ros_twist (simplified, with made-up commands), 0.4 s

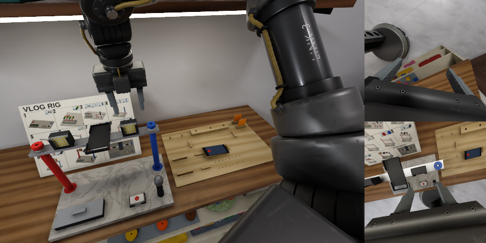R 511 -176 366, 12 -5 -99, -36 -93 0, 58. L 354 412 235, 0 0 -100, 89 46 0, 110. Base. Head -38 38. Camera 118 -52 619, 61 -49 -62, -62 -78 0

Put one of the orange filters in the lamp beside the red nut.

right_twist: {linear: {x: -0.043, y: -0.206, z: -0.038}, angular: {x: -0.09, y: -0.16, z: 0.00}}
right_gripper: {position: 0.058}
left_twist: {linear: {x: 0.000, y: 0.000, z: 0.000}, angular: {x: 0.00, y: 0.00, z: 0.00}}
left_gripper: {position: 0.110}
cmd_vel: {linear: {x: 0.000, y: 0.000}, angular: {z: 0.000}}
head: {pan: 0.00, tilt: 0.00}
